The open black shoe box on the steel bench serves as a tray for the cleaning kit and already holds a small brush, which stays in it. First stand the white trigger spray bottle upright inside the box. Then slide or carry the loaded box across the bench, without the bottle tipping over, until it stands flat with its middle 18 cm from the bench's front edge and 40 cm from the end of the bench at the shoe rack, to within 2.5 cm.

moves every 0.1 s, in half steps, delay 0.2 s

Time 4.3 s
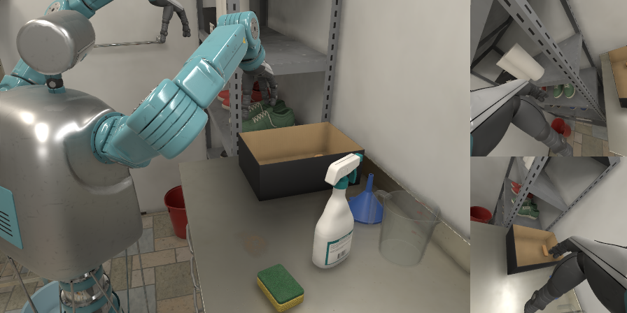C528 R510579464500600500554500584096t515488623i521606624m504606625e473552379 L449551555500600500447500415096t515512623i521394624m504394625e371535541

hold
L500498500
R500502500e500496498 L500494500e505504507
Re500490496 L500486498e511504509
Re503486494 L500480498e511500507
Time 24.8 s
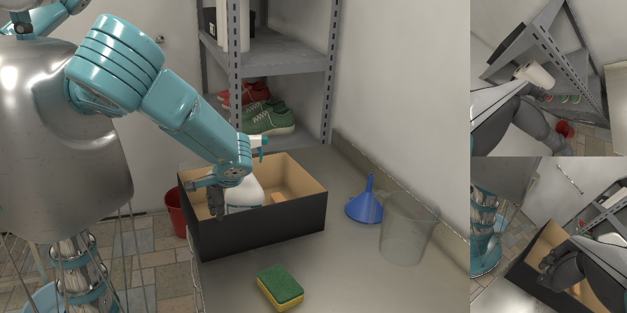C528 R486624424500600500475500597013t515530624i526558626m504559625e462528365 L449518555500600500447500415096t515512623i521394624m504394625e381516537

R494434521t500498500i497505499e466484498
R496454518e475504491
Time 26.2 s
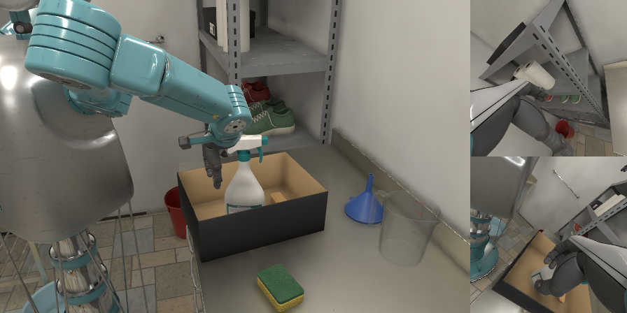C528 R485607428500600500475500597036t515521624i521573625m504572625e451522364 L449518555500600500447500415096t515512623i521394624m504394625e381516538

done
